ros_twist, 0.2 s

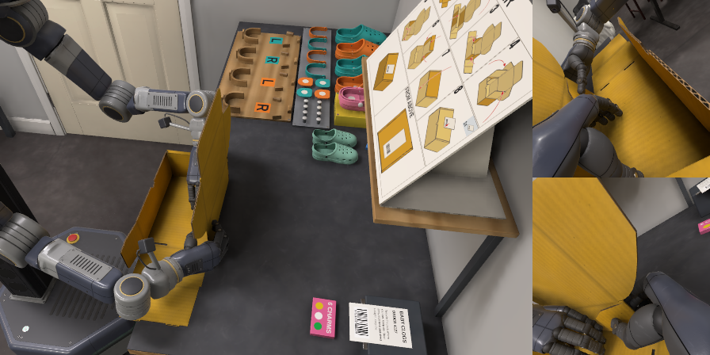R 580 -99 839, -5 97 -24, 100 5 0, 4, tips 16 38 122, 21 56 124, 4 57 124, -12 64 121, -28 56 109. L 529 27 796, 6 -1 -100, -2 100 -1, 87, tips 15 3 124, 21 -97 125, 3 -100 125, -13 -98 121, -28 -98 106. Base. Camera 760 -646 1618, -6 68 -73, 99 12 2

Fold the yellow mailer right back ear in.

right_twist: {linear: {x: -0.004, y: 0.002, z: 0.003}, angular: {x: 0.00, y: 0.00, z: 0.00}}
right_gripper: {position: 0.000}
right_thumb: {thumb_x: -0.002, thumb_y: -0.020, thumb_z: 0.008}
right_index: {index_x: 0.000, index_y: 0.000, index_z: 0.000}
right_middle: {middle_x: 0.000, middle_y: 0.000, middle_z: 0.000}
right_ring: {ring_x: 0.000, ring_y: 0.000, ring_z: 0.000}
right_little: {little_x: 0.000, little_y: -0.006, little_z: 0.000}
left_twist: {linear: {x: -0.007, y: 0.011, z: -0.035}, angular: {x: 0.11, y: 0.04, z: 0.02}}
left_gripper: {position: 0.072}
left_thumb: {thumb_x: 0.001, thumb_y: -0.028, thumb_z: 0.004}
left_index: {index_x: 0.000, index_y: 0.018, index_z: 0.003}
left_middle: {middle_x: 0.002, middle_y: -0.003, middle_z: 0.001}
left_ring: {ring_x: 0.000, ring_y: 0.000, ring_z: 0.000}
left_little: {little_x: 0.000, little_y: 0.000, little_z: 0.000}
cmd_vel: {linear: {x: 0.000, y: 0.000}, angular: {z: 0.00}}
